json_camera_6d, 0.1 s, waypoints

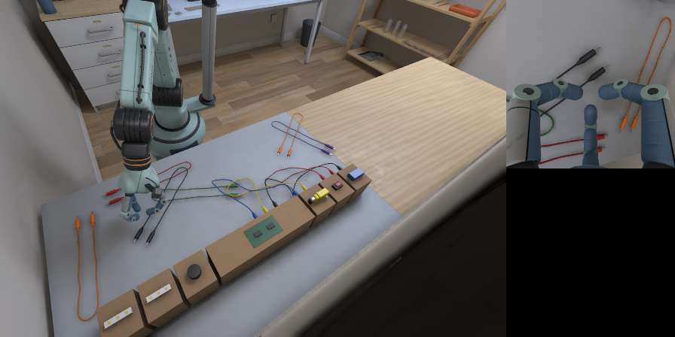R -306 127 630, -15 90 42, -93 1 -36, 24, tips 0 -20 132, 17 10 133, -18 10 133. Base. Camera 636, 6 -63 -78
{"arm": {"position": [-0.306, 0.127, 0.630], "rotation": [0.324, 0.444, -0.835, -0.934, 0.012, -0.356], "gripper": 0.024, "thumb": [0.000, -0.020, 0.132], "index": [0.017, 0.010, 0.133], "middle": [-0.018, 0.010, 0.133]}, "base": [0.000, 0.000, 0.000]}

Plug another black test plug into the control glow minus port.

{"arm": {"position": [-0.308, 0.128, 0.629], "rotation": [0.326, 0.443, -0.835, -0.933, 0.009, -0.360], "gripper": 0.025, "thumb": [0.000, -0.020, 0.133], "index": [0.017, 0.010, 0.133], "middle": [-0.018, 0.010, 0.133]}, "base": [0.000, 0.000, 0.001]}
